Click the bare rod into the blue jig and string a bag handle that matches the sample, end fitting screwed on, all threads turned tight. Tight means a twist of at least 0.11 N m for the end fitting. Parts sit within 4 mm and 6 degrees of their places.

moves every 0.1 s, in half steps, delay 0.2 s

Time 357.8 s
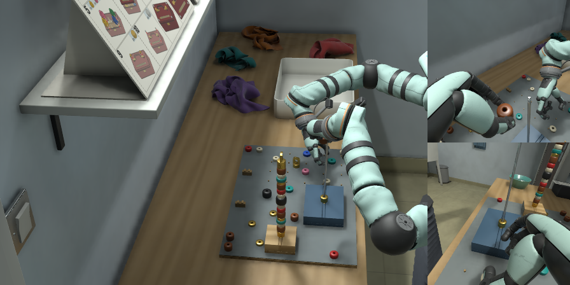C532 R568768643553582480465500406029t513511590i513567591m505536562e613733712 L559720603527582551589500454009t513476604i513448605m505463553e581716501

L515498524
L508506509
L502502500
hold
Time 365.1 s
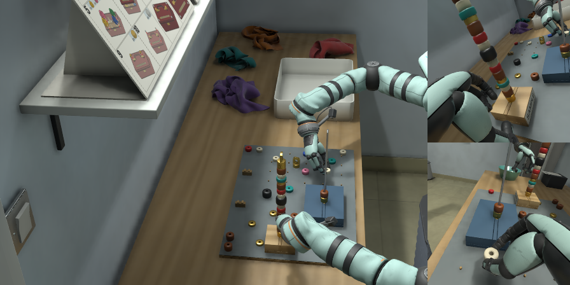C532 R567770640548583472448502415007t513525604i513552606m505537559e617731716 L531767558523592532552516416025t513486590i513435592m505463563e591738486

R504418487500534502500 L455520543485532507500
R506418487500536500500 L464522548485532507500
R505414485500536500500i501489496m500500498 L473522552487532507500
R506410480500534502500 L481526552487532505500
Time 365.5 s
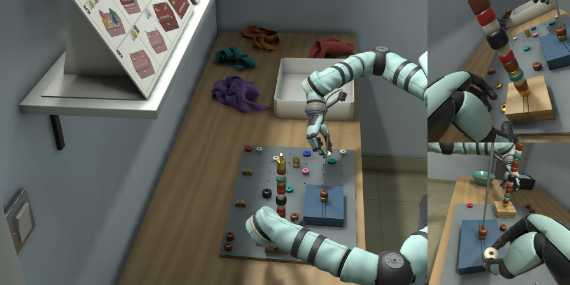C532 R567753637539584462427502431007t513525604i513552606m506537556e623720718 L519772565525595518529510405025t513487591i513435592m505463563e577741505

R508408476500534502500 L487528549486532503500
R506408468500534500500m500501498 L495530540488526502500
R503410461498534500500 L501528526491518504500
R499418449496534503500 L502516512494510503500
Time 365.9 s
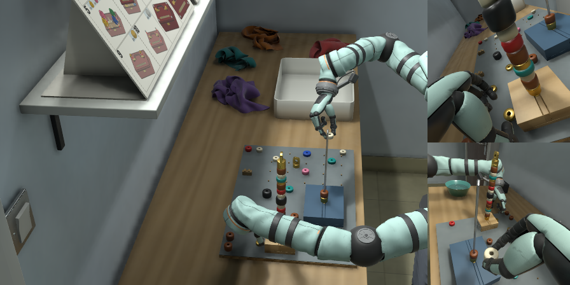C532 R567736633528584454413502450007t513525605i513552605m506537554e626711718 L515778574527596506508504400025t513487591i513435592m505463563e571741522

R495428442496534503500
R488444439496534501500
R486462439496530501500
R489488453494522501500
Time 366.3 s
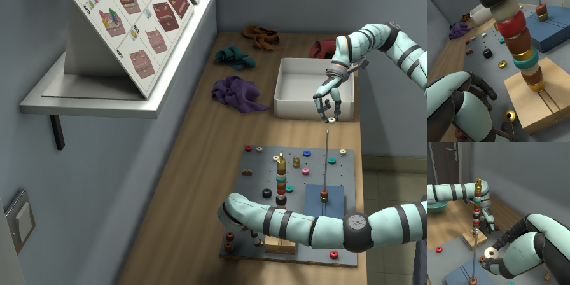C532 R565718621513583447403500477008t513525605i513552605m506538553e622698710 L515782577526597500499500400025t513487591i513435592m505463563e569741531

R492508471496514501500e484490481
R496510489498508500500t501509497i502491497e492494489
Rt501506498i501494498
R504498499t501505499i501495499m500500501
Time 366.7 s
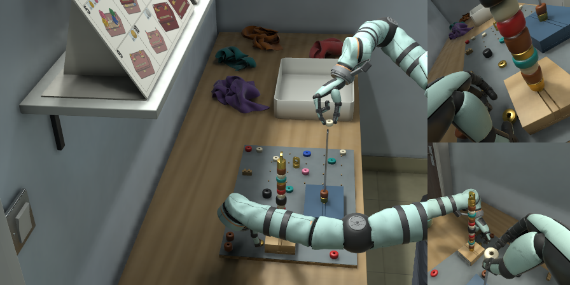C532 R562716612505582443400500491008t513525605i513552605m506538553e618693705 L514783577526597500499500400025t513487591i513435592m505463563e569741531

Rt500505499m500500502
Rm500499503
hold
L508496499
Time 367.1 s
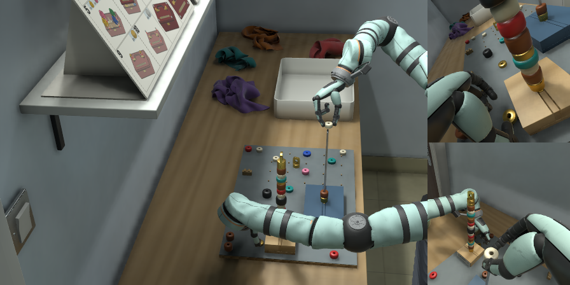C532 R562716612504582443400500492008t513524604i513553606m506538553e618693705 L514782577526597500499500400025t513487591i513435592m505463563e569741531

hold
hold
hold
R500506502 L506496501
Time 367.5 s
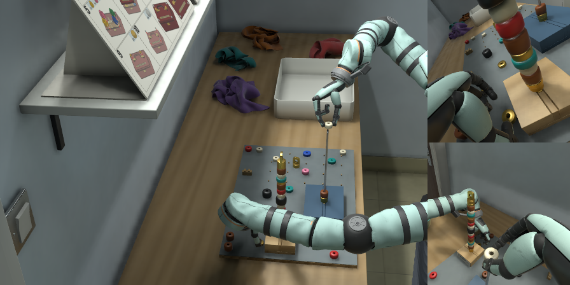C532 R562717612504582443400500492008t513524604i513553606m506537556e618693705 L515782577526597500499500400025t513487591i513435592m505463563e570741530

R500514502
R502518502
R502518500
R502524500
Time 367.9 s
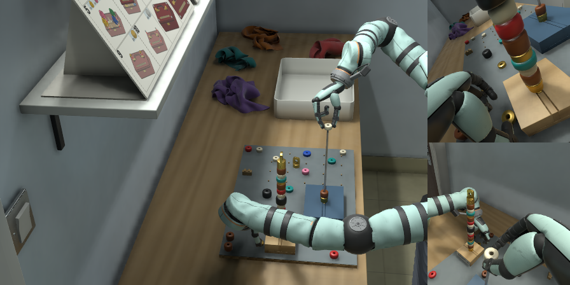C532 R562718612505582443400500492008t513524604i513553606m506537556e618694705 L515782577526597500499500400025t513487591i513435592m505463563e570741529

R502532500
R502552500
R502572500
R502582502
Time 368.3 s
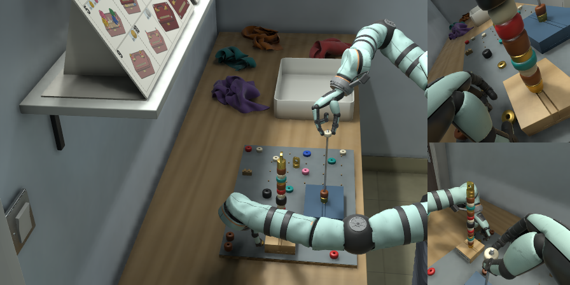C532 R562726612504582443400500492008t513524604i513553606m506537556e617698706 L515782577526597500499500400025t513487591i513435592m505463563e570741529

R502586502
R502588500
R502586500
R502586500t501505499
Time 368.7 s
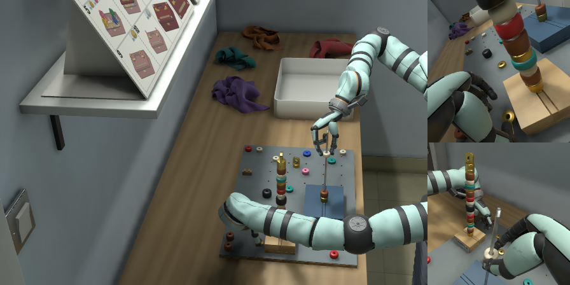C532 R562745613505582443400500492008t513524604i513553606m506537556e614707708 L515782577526597500499500400025t513487591i513435592m505463563e570741529

R502584500
R502570500e485544499
R502550500
R502526500
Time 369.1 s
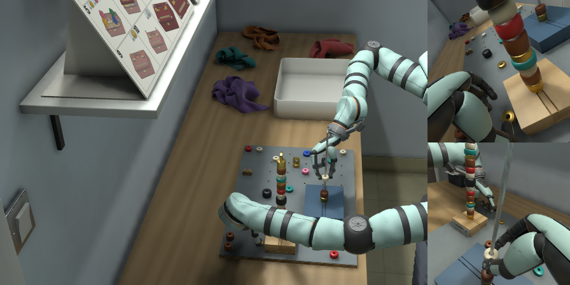C532 R562764613505582443400500492008t513524605i513552606m506537556e610718708 L515782577526597500499500400025t513487591i513435592m505463563e570741529

hold
hold
hold
Rt501504499i500496499
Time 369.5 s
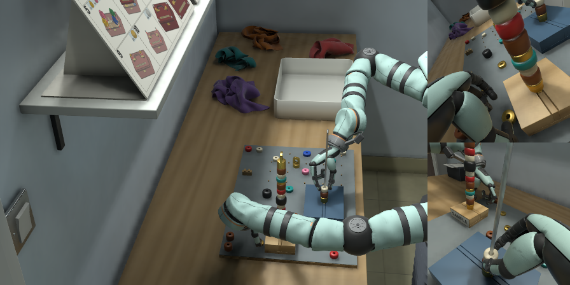C532 R562769613505582443400500492008t513524605i513552606m506537556e610721708 L515782577526597500499500400025t513487591i513435592m505463563e569741529

Rt500501500i500499500
Rt500499500i500501500
Rt500499500i500501500
Rt500498500i500502500
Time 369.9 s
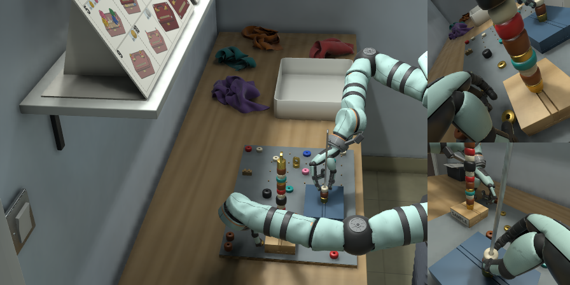C532 R562769613505582443400500492009t513523605i513553606m506537556e610721708 L515782577526597500499500400025t513487591i513435592m505463563e569741529

Rt500497500i500503500
Rt500495500i500507500m500500501
Rt500490500i500511500m500499503
Rt500491500i500511500
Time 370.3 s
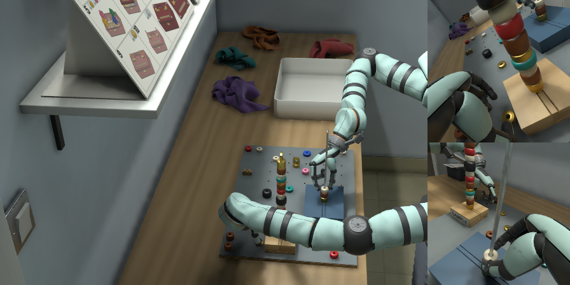C532 R562769613505582443400500492014t513520605i513556606m506537556e610721708 L515782577526597500499500400025t513487591i513435592m505463563e569741529

Rm500500505
hold
hold
hold
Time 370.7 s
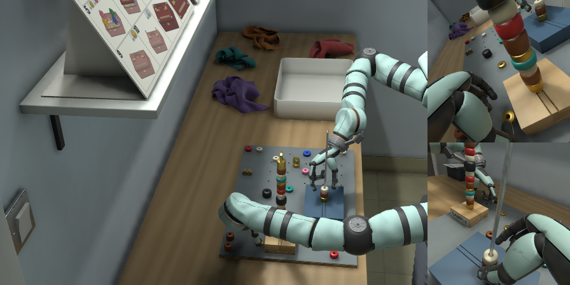C532 R562769613505582443400500492027t513512605i513567606m506536560e610721708 L515782577526597500499500400025t513487591i513435592m505463563e569741529

Rm500500501
R503498504
R502496522502504500500
R504494542502508498500
R508498566504512497500
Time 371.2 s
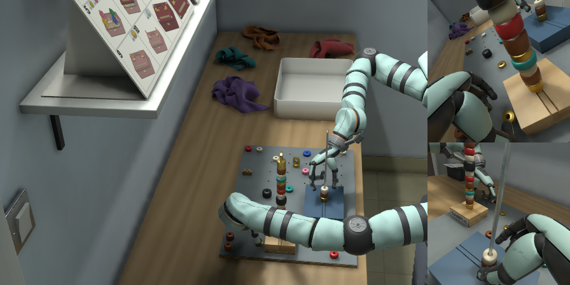C532 R562769613504582443400500492028t513511605i513567606m506536562e610721709 L515782577526597500499500400025t513487591i513435592m505463563e569741529

R514504585504518497500
R520506592504520497500
R525508591504518497500
R529510590504516499500
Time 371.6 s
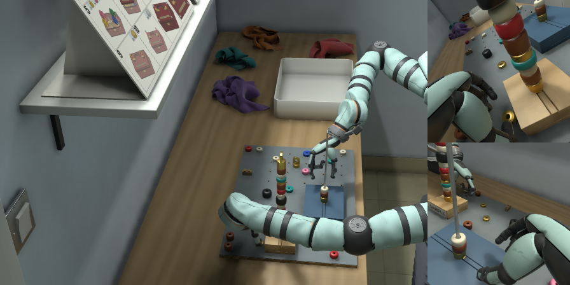C532 R563770629499583444400502504028t513511605i513567606m506536562e620719716 L515782577526597500499500400025t513487591i513435592m505463563e569741529

R531508590502514500500
R533506589500510500500
R535506589498508502500
R535510587498506502500
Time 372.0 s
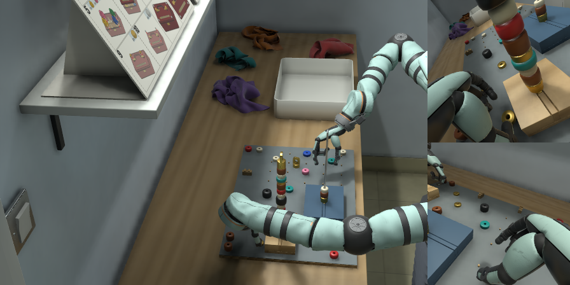C532 R569772649493584446401502515028t513511605i513567606m506536562e638717725 L515782577526597500499500400025t513487591i513435592m505463563e569741529

R532516581498504502500
R523524559498500502500
R514530532
R507520513498500500500
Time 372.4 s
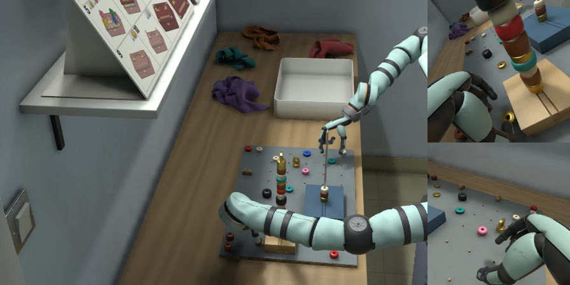C532 R577776669489582444402500519028t513511605i513567606m506536562e661712728 L515782577526597500499500400025t513487591i513435592m505463563e569741529

hold
hold
hold
hold
hold
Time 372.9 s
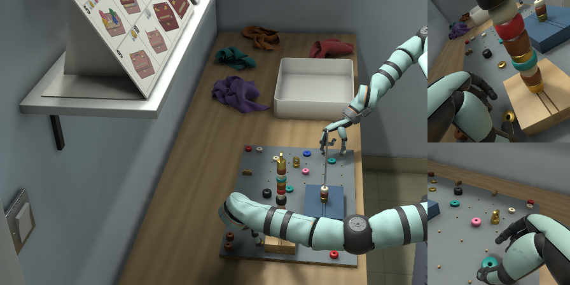C532 R577779671489582444402500519028t513511605i513567606m506536562e662713728 L515782577526597499499500400025t513487591i513435592m505463563e569741529

R500496498
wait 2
R502498498
hold
R502500498t500503500i500497500
R502510498t500505500i500495500
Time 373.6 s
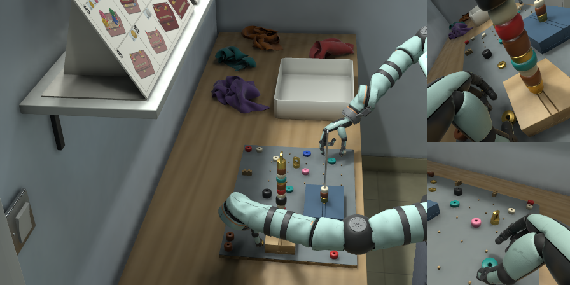C532 R577779671489582444402500519028t513511605i513567606m506536562e661713728 L515782577526597499499500400025t513487591i513435592m505463563e569741529

R502524498t500505500i500495500
R502530498t500505500i500494500
R504528497t500505500i500493500
R504516497t500505500i500493500
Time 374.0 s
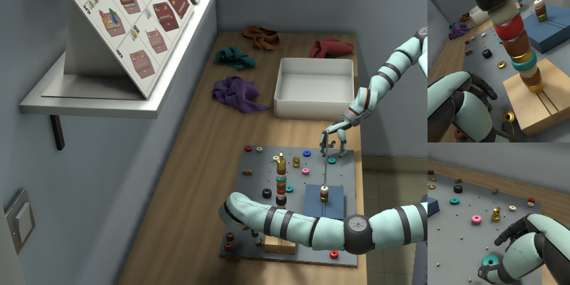C532 R577783671489582444402500519022t513515605i513563606m506536562e659715729 L515782577526597499499500400025t513487591i513435592m505463563e569741529

Rt500505500i500493500
Rt499505499i500492499
Rt499506500i500490499
Rt499505500i500489499
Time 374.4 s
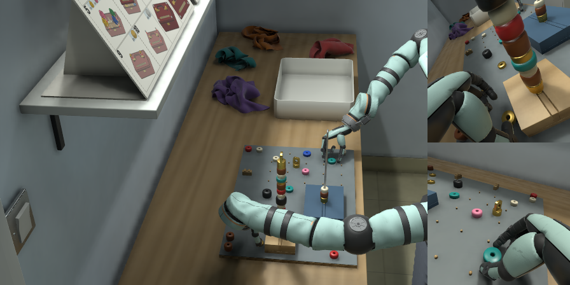C532 R577786671489582444402500518015t513520605i513559607m506536562e658716729 L515782577526597500499500400025t513487591i513435592m505463563e569741529

Rt500502500
Rt500503499i501491498
Rt501507498i502487496m500500498
Rt501511496i502484494m500500497
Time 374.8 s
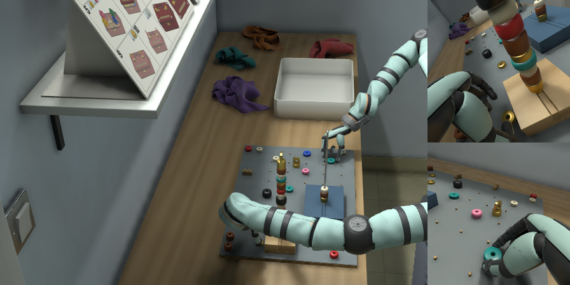C532 R577786671489582444402499518011t513523605i513557607m506536562e658716729 L515782577526597500499500400025t513487591i513435592m505463563e569741529

R504498497t501511497
R501478494m500500497
R498454488502500500500i502488496m500500497
R492430471504500499500t500508498i501492498
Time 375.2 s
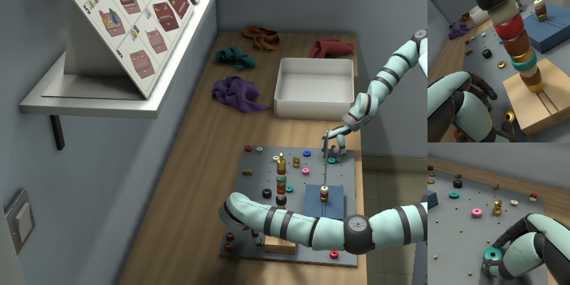C532 R577786670489582444402500519010t513522604i513553606m506536560e659715729 L515782577526597499499500400025t513487591i513435592m505463563e569741529

R489416455506498497500t500507498i501494498m500500497
R488414445506496497500t501509498i501492498e466484492
R484418440504496497500t501511497m500500497
R482418436504496497500t501512497i502490497
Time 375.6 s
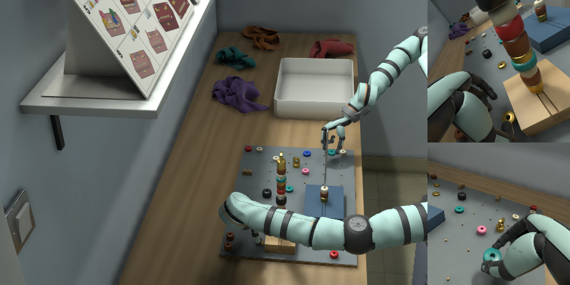C532 R575771664491584446402501518011t513521604i513553605m506537556e656712728 L515782577526597499499500400025t513487591i513435592m505463563e569741529

R482420436t501513497i502489497
R484420436502496500500i502488497m500501499
R484420436502494500500m500501499
R484420436500494500500
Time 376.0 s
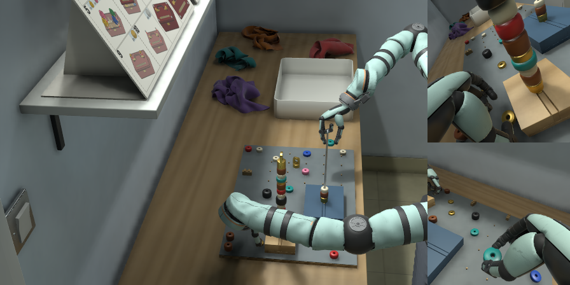C532 R571753650494585448401502516010t513522604i513554606m506537554e645708725 L515782577526597499499500400025t513487591i513435592m505463563e569741529

R484420436498494500500
R486422436498492500500
R488422435498490500500
R490422435496488503500
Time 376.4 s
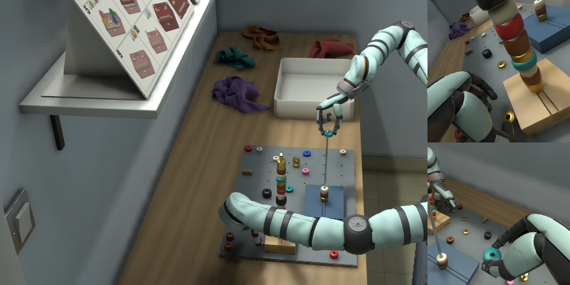C532 R567738638496586448401503512011t513522604i513554606m506538553e635703720 L515782577526597499499500400025t513487591i513435592m505463563e569741529

R489426433494486503500e455468456
R489436431494486503500
R489448433493486503500
R492474449493486503500 L504498499
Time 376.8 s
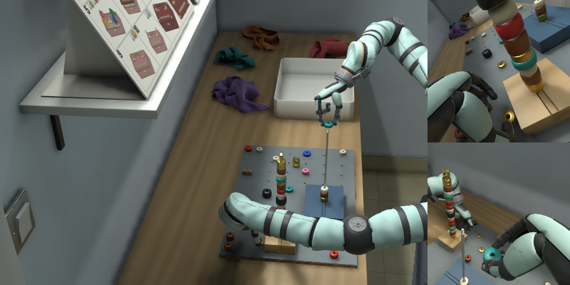C532 R564720622501584446400502501011t513522604i513554606m506538553e622694708 L515782577526597500499500400025t513487591i513435592m505463563e570741529

R496498468494490503500
R500506488t501510498i501490497
Rt500507499i500493498
Rt501506498i500494498m500500501
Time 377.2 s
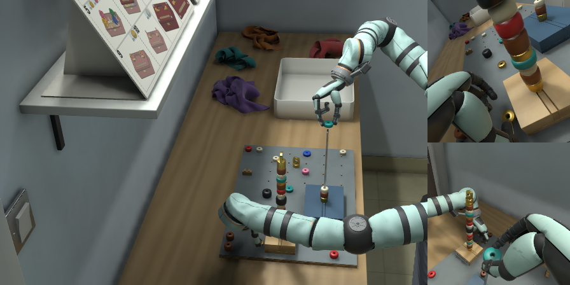C532 R562717612505582443400500492011t513522604i513554606m506538553e617694704 L515783577526597500499500400025t513487591i513435592m505463563e570741530

Rt501506498m500500502
hold
Rm500500502
hold
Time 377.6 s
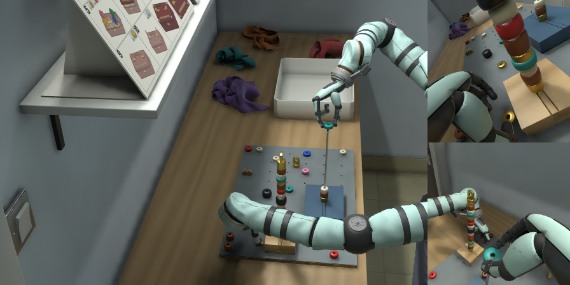C532 R562717612504582443400500493012t513522604i513554606m506537554e617695705 L515782577526597500499500400025t513487591i513435592m505463563e570741530

hold
hold
R502506500
R502516500
R502520500
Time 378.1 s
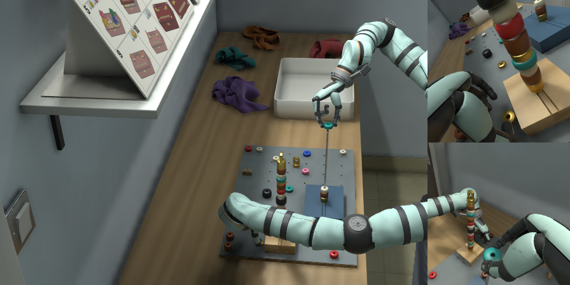C532 R562717612504582443400500493012t513522604i513554606m506537556e617695705 L515782577526597500499500400025t513487591i513435592m505463563e570741530

R502522500
R502538500
R502556500
R502574502
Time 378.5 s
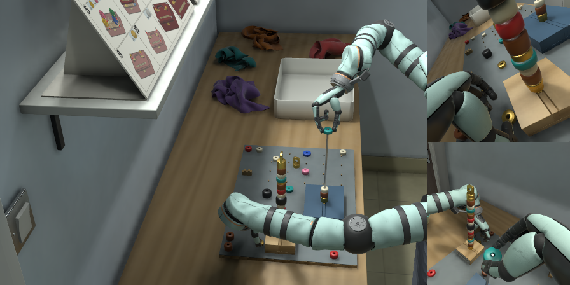C532 R562723612504582443400500493012t513522604i513554606m506537556e616698706 L515782577526597500499500400025t513487591i513435592m505463563e570741530

R502586500
R502592500t499507499
R502592500
R502592500
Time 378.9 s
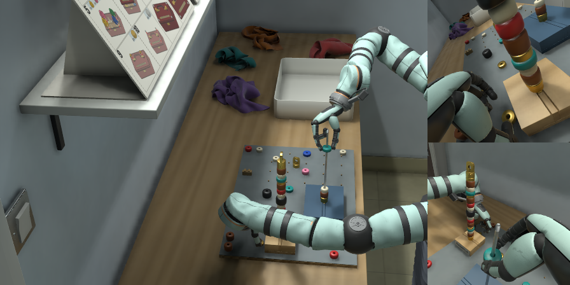C532 R562740612504582443400500492012t513522604i513554606m506537556e613706707 L515782577526597500499500400025t513487591i513435592m505463563e570741530

R502590500
R502576500e486548501
R502556500e489536498
R502528502
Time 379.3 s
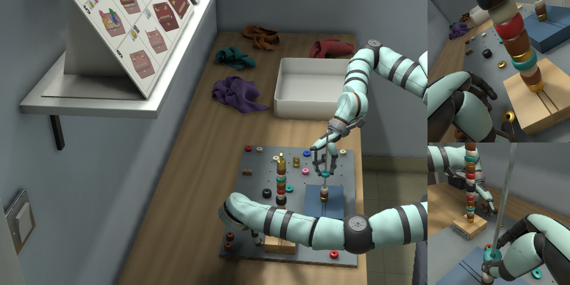C532 R562758612504582443400500492012t512522604i513554606m506537556e611715708 L515782577526597500499500400025t513487591i513435592m505463563e570741530

R502506500
R502498500
hold
Rt501505499i501496499 L504500499t500498500i500503500
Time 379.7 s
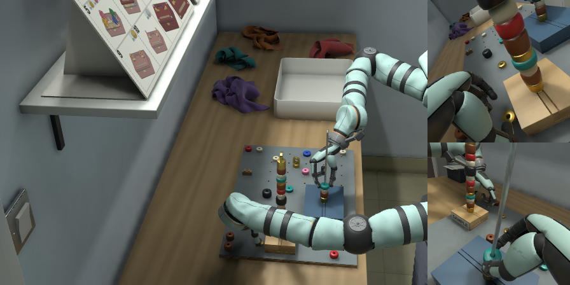C532 R562766612504582443400500492012t512522604i513554606m506537556e610720708 L515782577526597500499500400025t513487591i513435592m505463563e570741529

Rt500502500i500499500 L504510499t501496500i501505500
R503496504t500499500i500501500 L504522501i501505500
R498492523500496500500t500499500i500501500 L504528501t501496500i501505500
R494486546502490500500t500498500i500502500 L504528501t500498500i500505500
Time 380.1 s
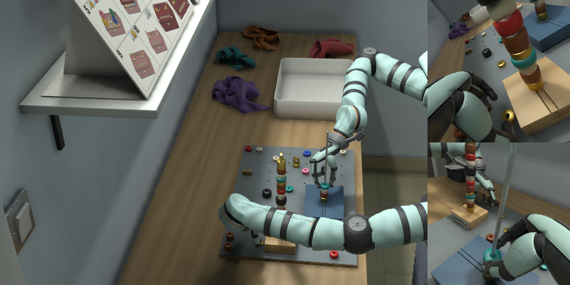C532 R562766612504582443400500492013t512521605i513555606m506537556e610720708 L515784577526597500499500400021t514484591i514438592m505463563e570742530

R486474568506480499500t500497500i500503500 L506514501500500500500t500498500i500505500
R477464582508472499500t500492500i500509500m500499503 Lt500497500i500505500
R470458589508470500500i500509500m500499504 Lt500496500i500505500
R472460587508468500500t500495500m499500505 L504498499i501505500
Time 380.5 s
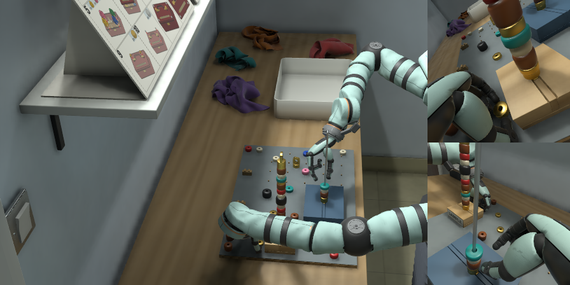C532 R560763624511584446402501482016t512519605i513557606m506537556e619714715 L515789577526597500499500400015t514481591i514444592m505463563e570744531

R479468571506472501500m499500504 Lt501496500i501505500
R487476549504478501500 Lt500499499i500502499m500500499
R495486525502488500500 Lt500497499i500503498m500500497
Lt500496498i501504497
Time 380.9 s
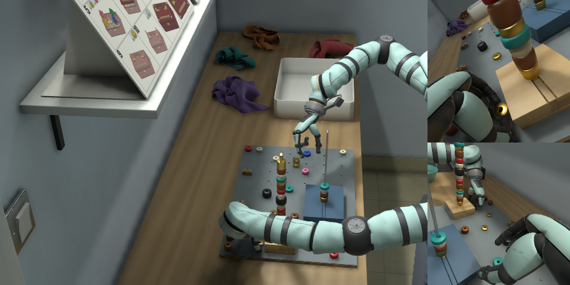C532 R554756640520586453407502464026t512513605i513565606m505537561e623715718 L515789577526597500499500400011t514479591i515448592m505463563e570744532

R502496500 Lt500495499i501505498m500500497
L506492499i501506498m500500497
L504474501504498499500t500497499i501505498
L501450504510494500500t499499499i500504499m500500497
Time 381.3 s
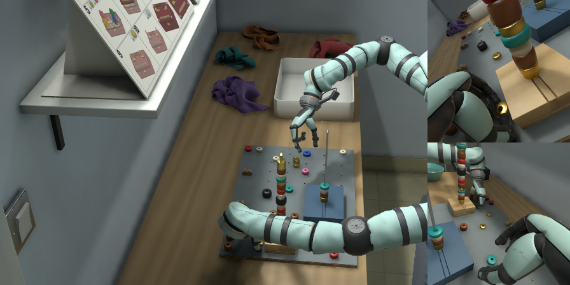C532 R553755643523586455409503459026t512513605i513566606m505536562e624715718 L515790577526597500499500400009t515477590i515448592m506463560e570744532

L498422511516492499500
L495404517518490499500e496478509
L494400522518488499500e495478517
L493402526518488497500e497472525
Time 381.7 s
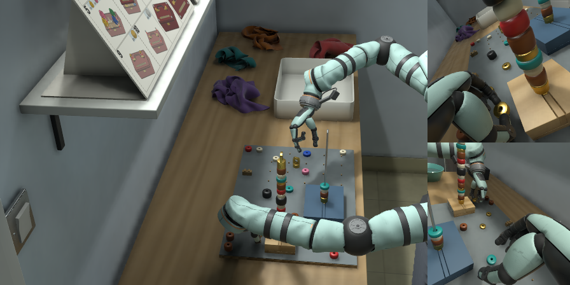C532 R553755643523586455409503459026t512513605i513566606m505536562e624715718 L513777579526596509503508400009t514477591i515448592m506463556e569740529

L495400527518488497500
L497400529518486497500
L501400528515484495500
L506402529515482495500
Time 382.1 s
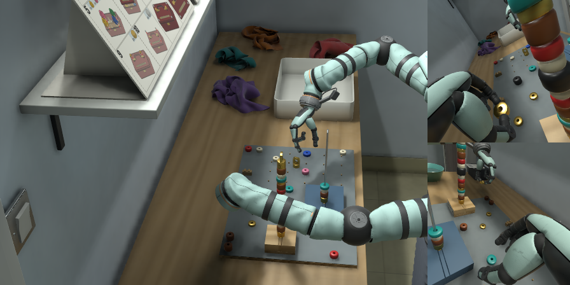C532 R553755643523586455409503459026t512513605i513566606m505536562e624716718 L511756586527593524513521403009t514477590i515448592m506463556e568733532

L516402532513478493500
L526406532511474492500
L541416533506470491500t500498499i501504498e504498469
L557426530502468489500i501505497
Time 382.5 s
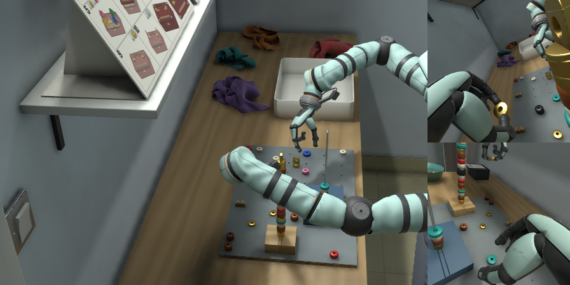C532 R553755643523586455409503459026t512513605i513566606m505536562e624715718 L512737592526590535526529408009t514477590i515448592m506463556e569729530

L568440528498466488500t500497499m500500499
L574454525496466489500i501506497m500500498
L578464524492468489500
L580468523488470490500t500497498m500499498
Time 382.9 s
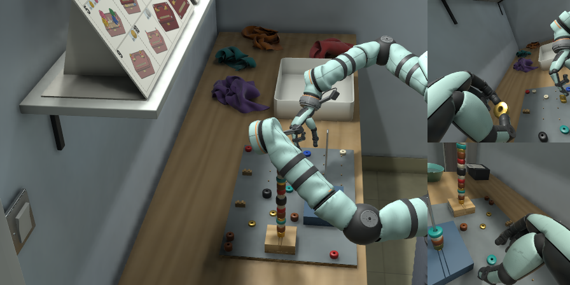C532 R553755643523586455409503459026t512513605i513566606m505536562e624716718 L523721600523588542550527417009t515477591i515448592m506463556e571727521

L582474523486468490500
L581478521486468492500
L579484522484470493500
L577488522482470493500
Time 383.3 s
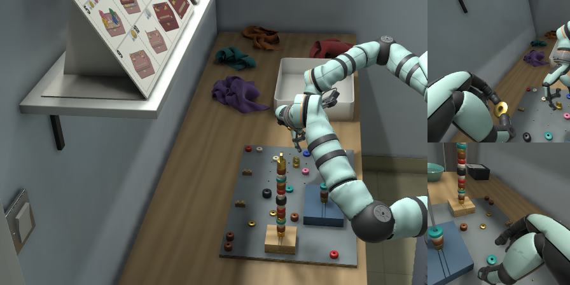C532 R553755643523586455409503459026t512513605i513566606m505536562e624716718 L540715605519590540570516431009t515477591i515448592m506462554e574717513

L571498521481470496500
L563508519479474498500
L545520514482480499500
L528528509485488499500
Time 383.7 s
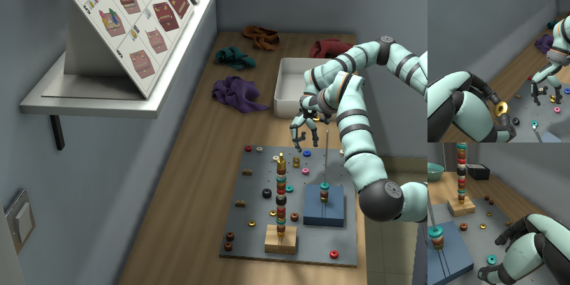C532 R553755643523586455409503459026t512513605i513566606m505536562e623716718 L557714610513594530586504450009t515477591i515448592m506462553e578701517

L513520502t499498499i501505498m500500499
L504504497498498500500t499499499i501504498m500500501
Lm500501502
L504496499t499500499m500501503
